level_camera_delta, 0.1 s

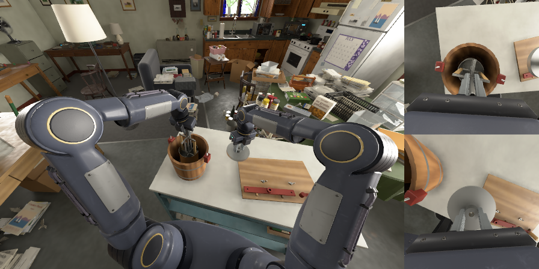R 189 546 436, 0 100 0, 94 0 35, 29. L -76 478 483, 9 97 23, 92 0 -39, 10. Base. Camera 791, 0 71 70, 100 0 0

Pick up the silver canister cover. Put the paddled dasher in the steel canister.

R500500500500500500471 L501542499500500500490 B500500500
